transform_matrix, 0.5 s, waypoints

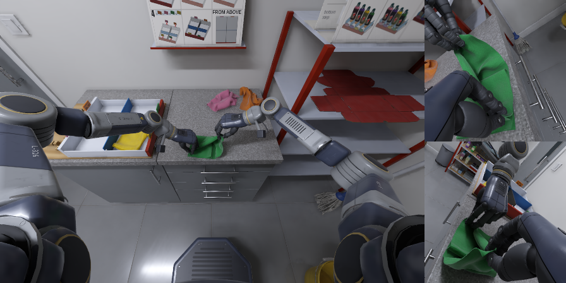R 549 -44 103, 4 30 -95, 12 95 30, 0, tips 17 46 122, 24 55 125, 6 53 124, -10 43 56, -22 42 51. L 524 98 29, 1 -8 -100, -18 98 -8, 0, tips 14 -40 125, 23 -49 125, 6 -51 126, -10 -43 56, -22 -42 51. Base. Head 0 52. Camera 110 0 634, 61 0 -79, 0 -100 0
right matrix: -0.992 0.120 0.037 0.549 0.125 0.946 0.299 -0.044 0.001 0.301 -0.954 0.103; gripper: 0.000; thumb: 0.017 0.046 0.122; index: 0.024 0.055 0.125; middle: 0.006 0.053 0.124; ring: -0.010 0.043 0.056; little: -0.022 0.042 0.051
left matrix: -0.984 -0.180 0.013 0.524 -0.180 0.981 -0.076 0.098 0.001 -0.077 -0.997 0.029; gripper: 0.000; thumb: 0.014 -0.040 0.125; index: 0.023 -0.049 0.125; middle: 0.006 -0.051 0.126; ring: -0.010 -0.043 0.056; little: -0.022 -0.042 0.051
base: 0.000 0.000 0.000
head: 0.000 0.908

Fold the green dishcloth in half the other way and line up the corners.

right matrix: -0.992 0.121 0.037 0.549 0.126 0.946 0.297 -0.047 0.001 0.300 -0.954 0.103; gripper: 0.001; thumb: 0.017 0.059 0.115; index: 0.022 0.046 0.121; middle: 0.005 0.046 0.120; little: -0.021 0.041 0.051
left matrix: -0.985 -0.174 0.005 0.524 -0.174 0.984 -0.036 0.099 0.001 -0.036 -0.999 0.030; thumb: 0.017 -0.061 0.117; index: 0.021 -0.040 0.122; middle: 0.005 -0.041 0.121; little: -0.021 -0.041 0.052
